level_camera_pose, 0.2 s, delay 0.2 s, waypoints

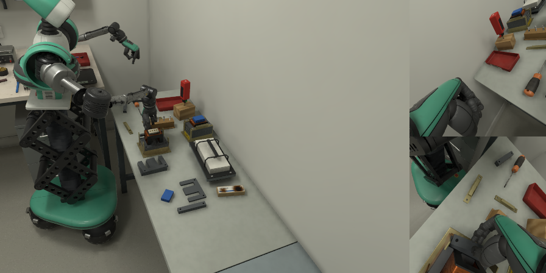R -206 944 1295, 23 86 -46, -30 51 81, 6, tips 13 35 123, 23 54 124, 6 58 123, -10 43 56, -22 42 51. L -377 810 1823, 0 100 1, -100 0 3, 0, tips 21 -44 81, 18 -47 124, 6 -44 75, -10 -40 66, -22 -39 59. Base. Camera 1005, 5 59 80, 100 -8 0
R448736574523586454470551581006t500500500i500500500m500500500r500500500l500500500 L406702706500600501400500503000t500500500i500500500m500500500r500500500l500500500 B500500500

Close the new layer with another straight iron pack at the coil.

R449736572517586452480551583000t505525489i498488495m499489494l501499501 L406702706501600499400501504000i499498501r500500501
